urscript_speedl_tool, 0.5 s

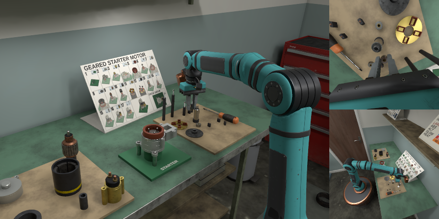R 144 586 1247, 1 100 -1, -91 0 -42, 19. Base. Camera 654, 2 44 90, 100 -4 0

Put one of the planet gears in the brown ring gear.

speedl(in_tool([0.099, 0.118, -0.115, 0.00, 0.00, -0.22]), a=5)
rq_move(234)
set_base([0.000, 0.000, 0.000])
